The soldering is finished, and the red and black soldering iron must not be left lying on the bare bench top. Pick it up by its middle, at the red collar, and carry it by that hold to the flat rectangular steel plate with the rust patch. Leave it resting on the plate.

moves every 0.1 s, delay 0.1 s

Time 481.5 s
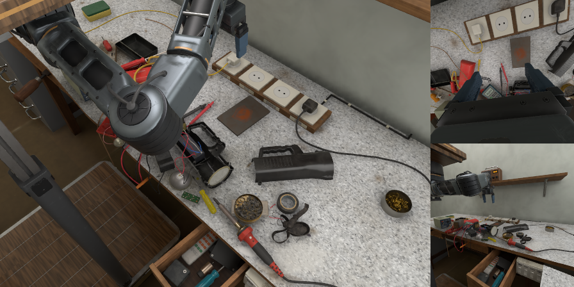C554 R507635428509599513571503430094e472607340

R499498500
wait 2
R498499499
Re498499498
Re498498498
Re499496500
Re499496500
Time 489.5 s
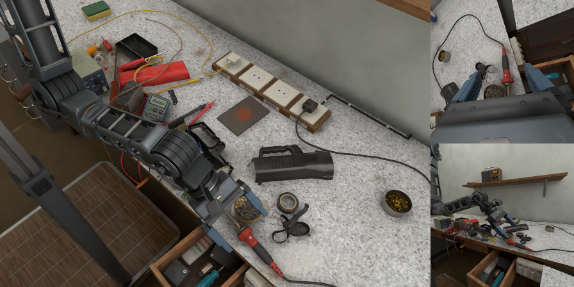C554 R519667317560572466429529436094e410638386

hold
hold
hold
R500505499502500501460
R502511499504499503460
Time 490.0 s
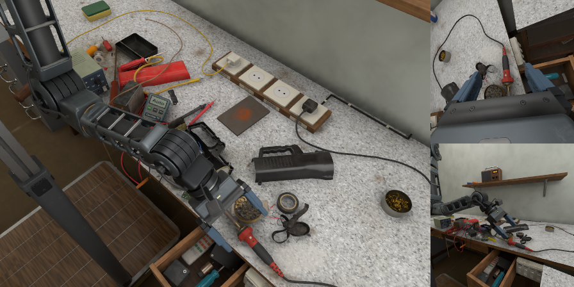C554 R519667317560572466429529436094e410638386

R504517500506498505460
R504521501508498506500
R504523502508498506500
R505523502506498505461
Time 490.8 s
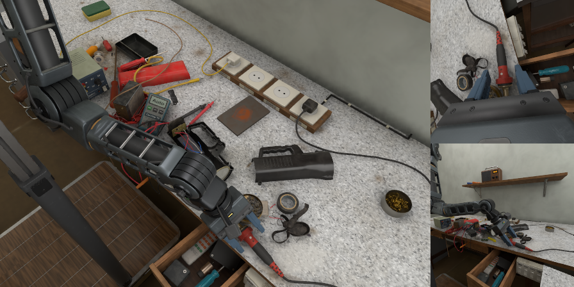C554 R522682318552583478428529437054e414634376

R500503501501500500500
hold
hold
R499498500500500500460
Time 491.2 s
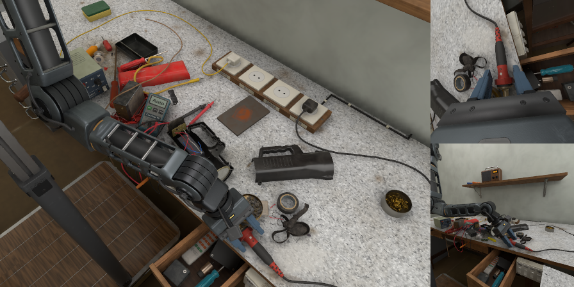C554 R523686319552583479428530437046e414634376

R499498500500500500460
R499498500500500500460
hold
R499498499500500500460
hold
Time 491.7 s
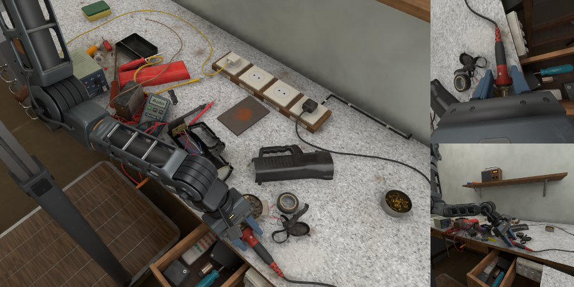C554 R523685319552583479428529437040e414634376

hold
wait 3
R499487500
R499475501
R499463502
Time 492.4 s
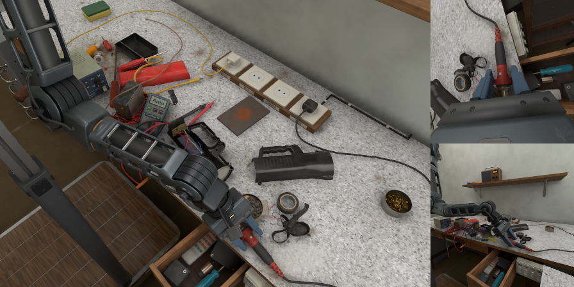C554 R523685319552583479428529437039e414634376

R500456505
R500453516500498499500e497500499
R501457529500497500500
R501471542500496500500
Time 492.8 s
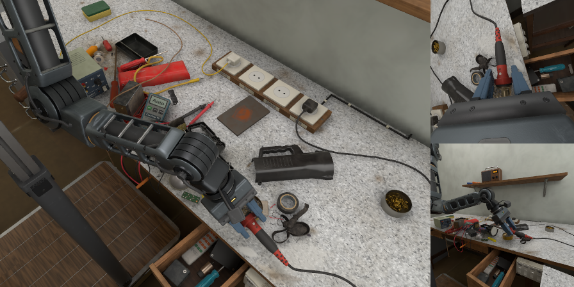C554 R523667322552583479428529437039e414633375

R502485551500495500500
R502494555500495500500
R502497555500495500500
R502499556500495499500
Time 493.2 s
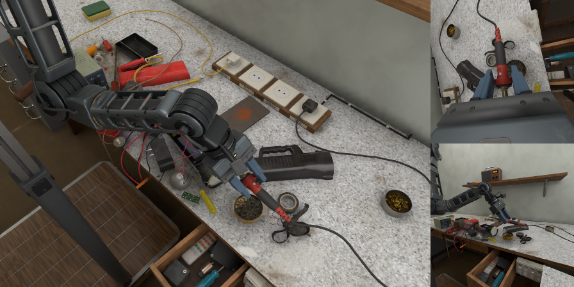C554 R523659342553583482432529432039e413637386

R502499556500495500500
R502499556500495500500
R502499555500495500500
R502499555500495500500
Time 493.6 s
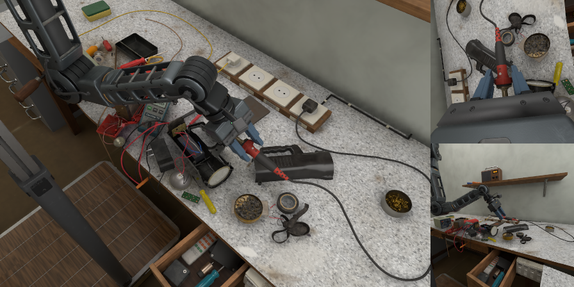C554 R523659365554583486437529428039e413641404

R502499555500495500500e499500542
R502499556500495500500e498499543
R502499555500496499500e497497541
R502502555501496500500e493497531
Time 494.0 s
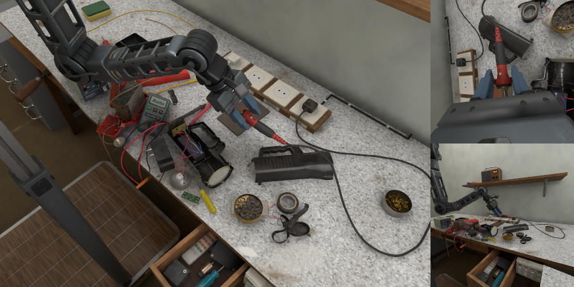C554 R524659389555583490443529423039e412641422

R502508553501496500500e490497524
R502520547
R501531539
R500535525e490495523
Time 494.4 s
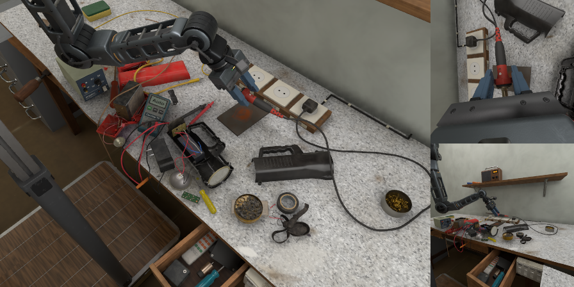C554 R524664411556583493446529421039e407640434

R500533512e493497515
R500526504e496498507
R499517501
R499508500
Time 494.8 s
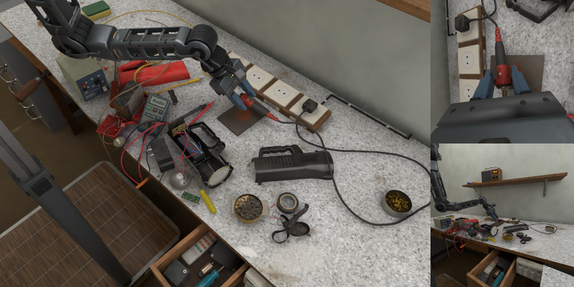C554 R524678418556583493446530421039e404639441

hold
hold
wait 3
R500499499
hold
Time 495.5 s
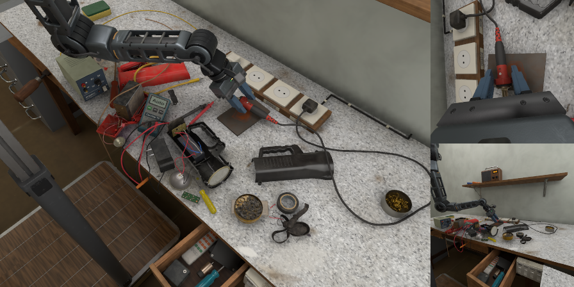C554 R524680419556583493446530421039e404638441

hold
hold
R499499499
R499501499e499502495
R499502500e498503492
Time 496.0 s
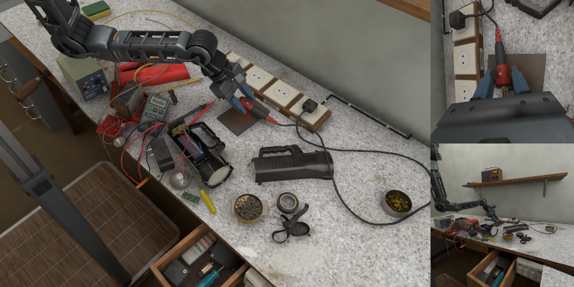C554 R524681418556583493446530421039e404638441

R499503500e498502491
R499503500e499501493
R500503499500499501500e500501496
R500503499e501501498
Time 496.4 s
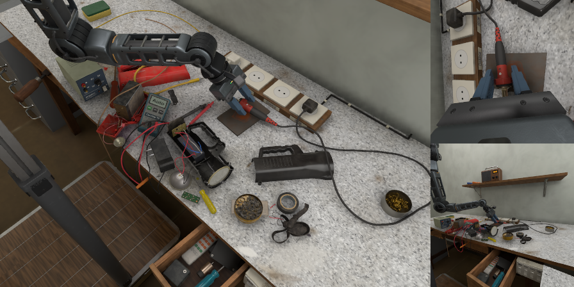C554 R524683418556583493446530421039e403639438

R499503499e500500499
R499498500
hold
hold
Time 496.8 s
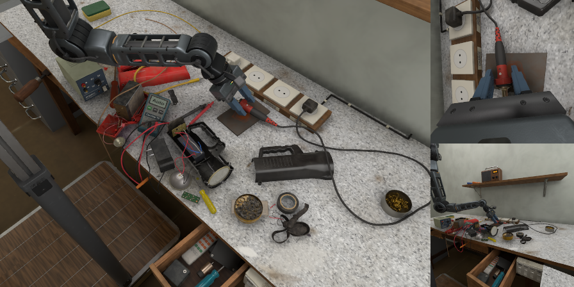C554 R524683418556583493447529421039e403639437

hold
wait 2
R499499499500500500511
hold
hold
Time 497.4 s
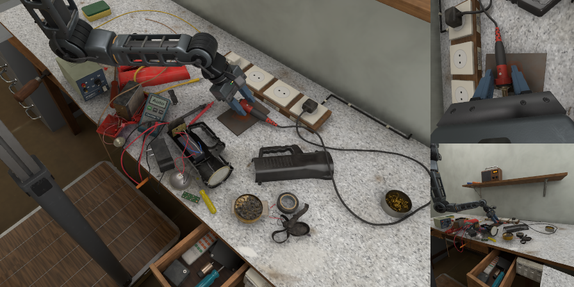C554 R524683418555583493447529421039e403639437

hold
hold
hold
R500497499
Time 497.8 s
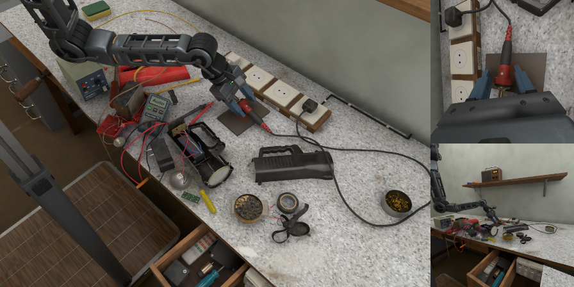C554 R524683418555583493447529421050e403639437

R498489498
R496480495500500499500
R495470492499501497500e497499507
R495464489497502496540e496498509
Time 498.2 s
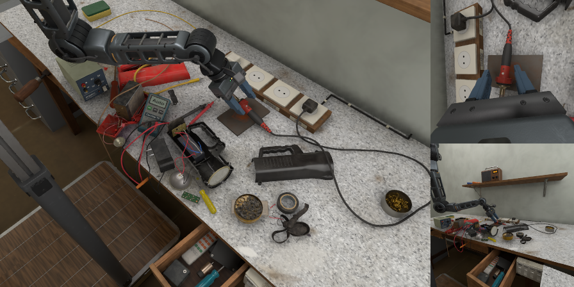C554 R524679417556583493447529421050e403639437

R496462488496502495540e496498508
R497463488496502494540e497498506
R498469490496502495540e497499504
R498476492497502496536e499500502
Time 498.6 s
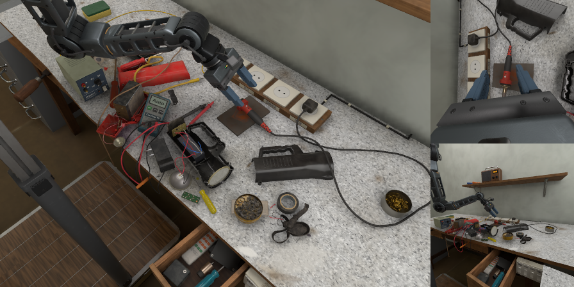C554 R522663412562577487447529421063e401639440

R499486495e500500501
R500494497499500499500
hold
hold
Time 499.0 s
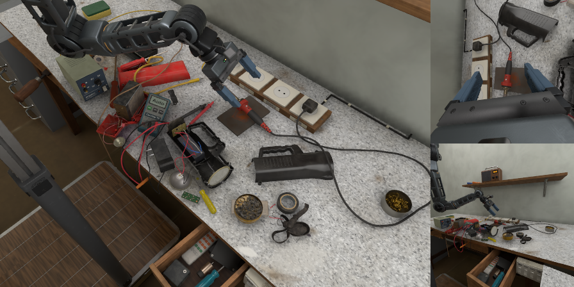C554 R522658411564575484447529420094e401638441

hold
hold
hold
hold
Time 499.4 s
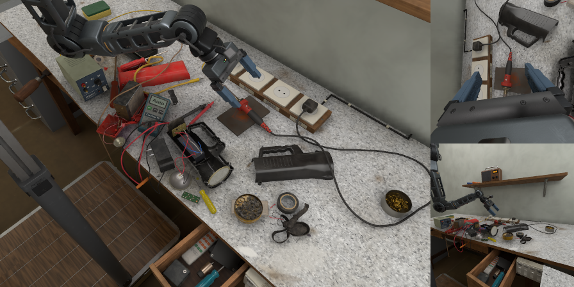C554 R522658411564575484447529420094e401638441

hold
hold
hold
hold
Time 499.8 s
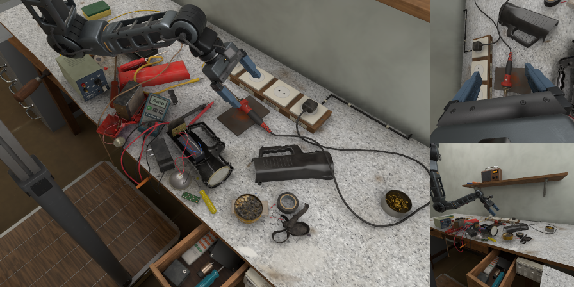C554 R522658411564575484447529420094e401638441

done
